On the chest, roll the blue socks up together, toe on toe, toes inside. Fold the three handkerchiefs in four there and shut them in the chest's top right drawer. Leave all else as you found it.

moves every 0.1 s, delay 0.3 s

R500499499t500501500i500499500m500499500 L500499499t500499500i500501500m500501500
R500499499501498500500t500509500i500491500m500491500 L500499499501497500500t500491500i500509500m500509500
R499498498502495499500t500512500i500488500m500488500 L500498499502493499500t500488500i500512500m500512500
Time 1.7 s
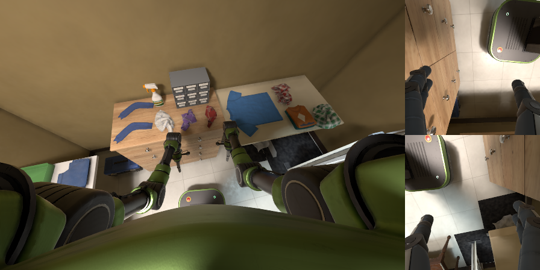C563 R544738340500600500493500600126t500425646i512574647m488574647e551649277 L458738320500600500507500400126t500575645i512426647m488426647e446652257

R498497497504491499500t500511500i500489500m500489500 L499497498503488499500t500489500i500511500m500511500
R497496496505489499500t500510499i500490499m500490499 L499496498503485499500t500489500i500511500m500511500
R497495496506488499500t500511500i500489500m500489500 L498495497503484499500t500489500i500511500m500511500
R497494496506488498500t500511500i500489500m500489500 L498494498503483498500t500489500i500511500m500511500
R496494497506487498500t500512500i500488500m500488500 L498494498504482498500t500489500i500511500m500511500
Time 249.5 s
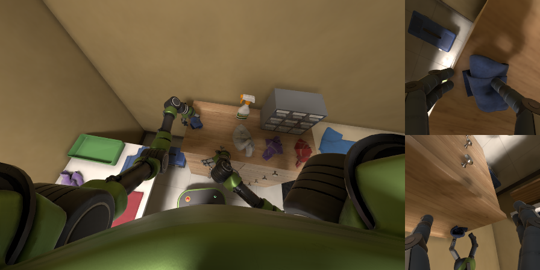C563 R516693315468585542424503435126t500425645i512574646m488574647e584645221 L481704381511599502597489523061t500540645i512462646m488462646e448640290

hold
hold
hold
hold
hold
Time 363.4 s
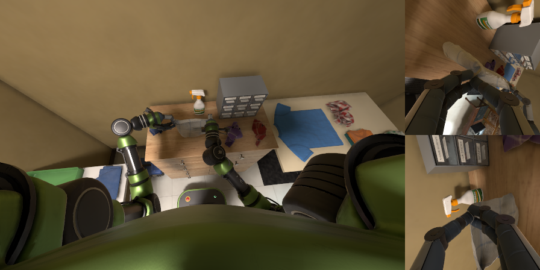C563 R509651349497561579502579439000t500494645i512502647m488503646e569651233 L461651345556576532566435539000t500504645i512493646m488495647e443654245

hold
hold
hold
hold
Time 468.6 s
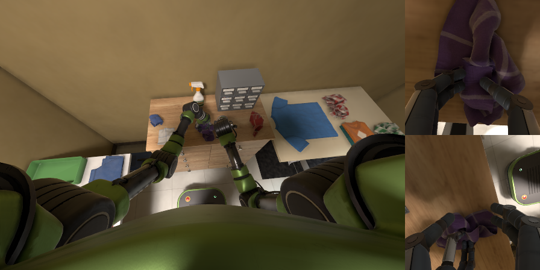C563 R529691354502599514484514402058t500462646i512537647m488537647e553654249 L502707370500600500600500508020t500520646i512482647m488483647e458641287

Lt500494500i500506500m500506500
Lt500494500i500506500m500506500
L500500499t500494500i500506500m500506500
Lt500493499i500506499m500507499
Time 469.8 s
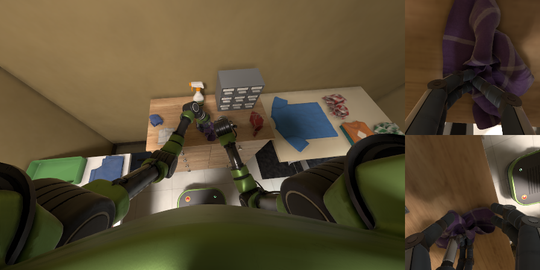C563 R529691354502599514484514402058t500462646i512537647m488537647e553654250 L502707370500600500600500508000t500508646i512495647m488494647e458641287

hold
L499494498
L499488497501499500500
L498482496501498500500
L497478494501496500500
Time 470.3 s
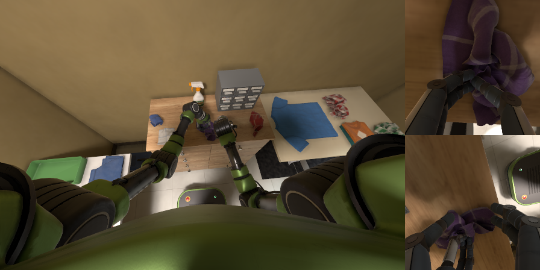C563 R529691354502599514484514402058t500462646i512537647m488537647e553654250 L502707370500600499600500508000t500507646i512495647m488496647e458641287

L496478491501495500500
L494479488500493500500
L493481487500492500500
L492484486500493500500
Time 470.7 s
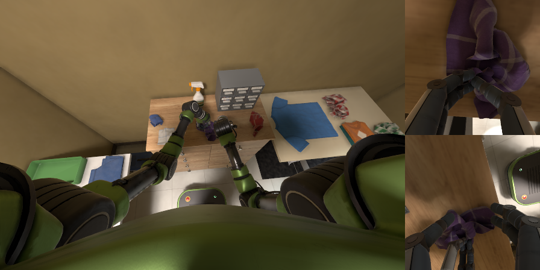C563 R529691354502599514484514402058t500462646i512537647m488537647e553654249 L501703369500600500600500510000t500506645i512495647m488497646e457642285

L494489489500495500500
hold
hold
hold
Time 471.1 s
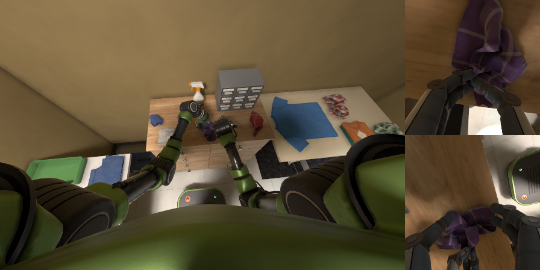C563 R529691354502599514484514402058t500462646i512537647m488537647e553654249 L499697366500600501598500517000t500506645i512495647m488497646e456645280

L500499499
hold
hold
R496501493496498501500t500502500i500499500m500498500 L499498498500498500500
R492504488492497501500t500509498i500493499m500493499 L498497498500497500500
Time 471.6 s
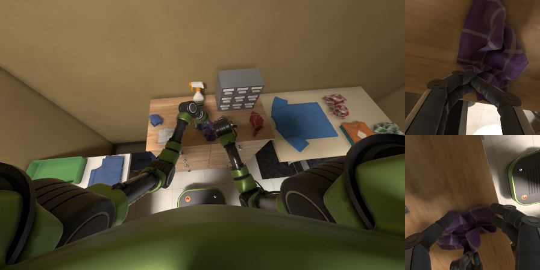C563 R529691354502599514484514402058t500462646i512537647m488537647e553654249 L499696364500600500598500520000t500506645i512495647m488497646e455646278

R488507483488495501500t500503500i500498500m500498500 L496496496500496500500
R485509482486494501500t500510498i500491499m500492499 L494496495500496500500
R484512483484493502500t500499501i500500501m500500501 L492495493500495500500
R484514485484493502500 L491494492500495500500
R484517487486492501500m500502500 L490493491500494500500
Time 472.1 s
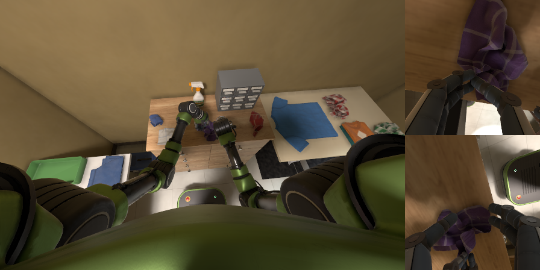C563 R527692352501600507486507401049t500467645i512533646m488533646e553654250 L498695364500600500598500522000t500506645i512495647m488497646e455646277

R484518489489492501500t500498500i500501500m500501500 L489493489500493500500
R485520492492492501500 L488493487500491500500
R487522494494493500500 L488493486500491500500
R491522496 L488493486500491500500
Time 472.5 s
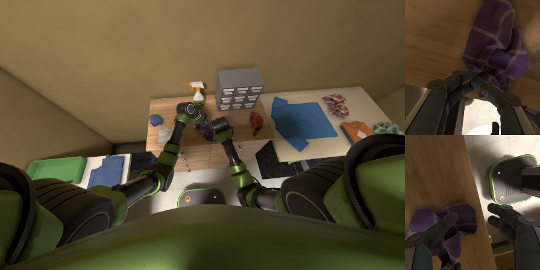C563 R522696346500600491494491401049t500467646i512533647m488533647e551654254 L496693362500600500596500527000t500506645i512495647m488497646e454647274

R495521498 L489494487500491500500
R498515498 L492496490
hold
hold
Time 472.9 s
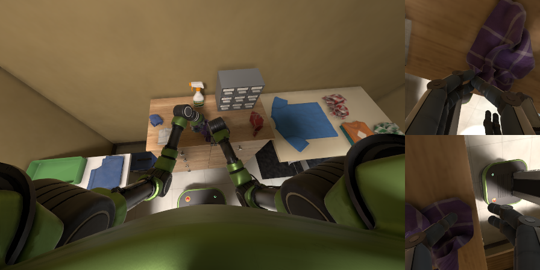C563 R518703344501598483501483402050t500466645i512533647m488533647e550653257 L492691358500600500593500536000t500506645i512495647m488497646e452649269

R500501499
hold
Rt500499501
hold
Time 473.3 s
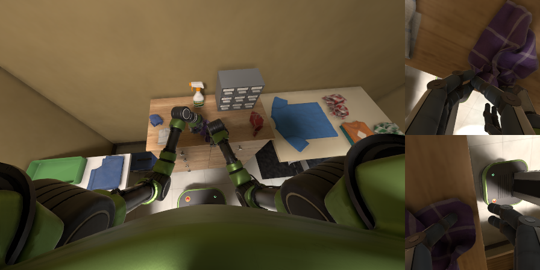C563 R517707344501599483502483402049t500467645i512533647m488533647e550653257 L490690356500600500591500541000t500506645i512495647m488497646e451650266

Rt500498501
hold
hold
R500502498
Rt500497500
R500501498
hold
R500501499
hold
Rt500497501
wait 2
R500501496 L494500495501496500500
R500501493 L488500490501492499500
R499501490 L482501486501488498500
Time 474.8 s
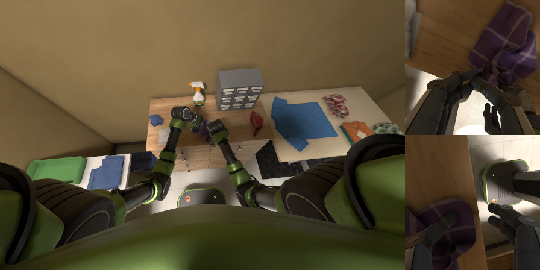C563 R517707345501599483502483401050t500466645i512533647m488533647e550653257 L490690356500600500591500541000t500506645i512495647m488497646e451650267

R499501488 L480501483501485497500
R499502487 L479502480502484497500
R499502486 L479503479502483497500
R499502486t500501500 L480504478503482497500
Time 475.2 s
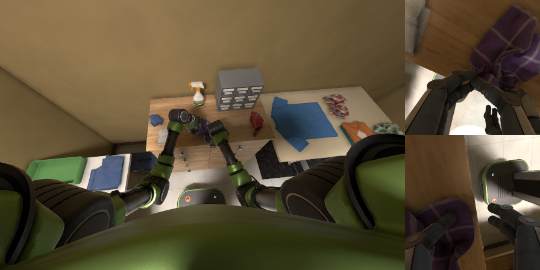C563 R517706343501599483502483401052t500464646i512533647m488533647e551654256 L486691353501600501587498549000t500506645i512495647m488497646e449651263

R499502486 L482505477503482497500
R499502486t500502500 L483507477504481497500
R499502486t500502500 L484508477504482497500
R498502486t500502500 L485508478504483497500
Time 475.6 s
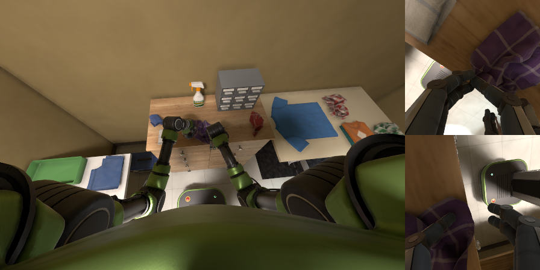C563 R516706340501599484502484401052t500463646i512533647m488533647e552654253 L480692347505600504576494564000t500506645i512495647m488497646e446653252

R498501487t500502500 L488508480504485497500
L492505486503489498500
L496503492
R500501497t500501500
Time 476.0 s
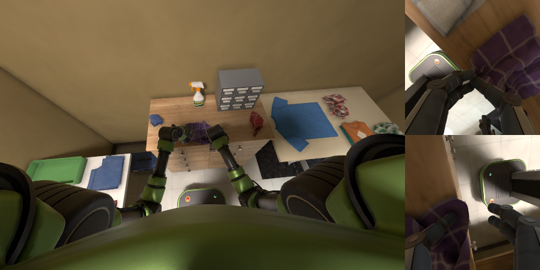C563 R516706336501599483502483401051t500465646i512533647m488533647e553654251 L475694341507599509562488577000t500506645i512495647m488497646e443654240

hold
hold
hold
hold
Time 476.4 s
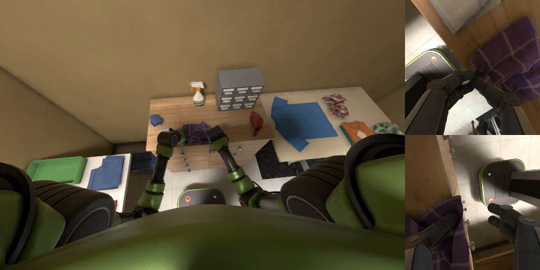C563 R515707335501599483502483401049t500466645i512533647m488533647e554654250 L474695338507599512556486582000t500506645i512495647m488497646e442654234

hold
R502497498504500501500t500497500i500502500m500502500
R504494497510500501500
R506491497515501501500t500496500
R506490496517501500500t500499500
R506492496519501500500
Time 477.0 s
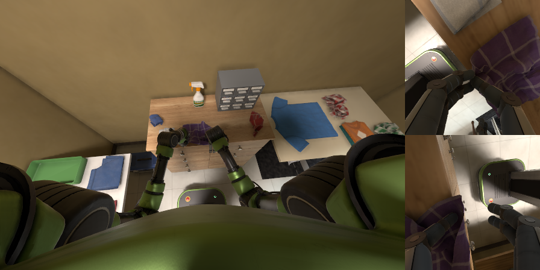C563 R515707334500599484502483401050t500466645i512533647m488533647e554654249 L474695338507599512556486582000t500506645i512495647m488497646e442654233

R505496497520501500500
R505500497521501501500
R504503496521501501500
R504505496522501500500
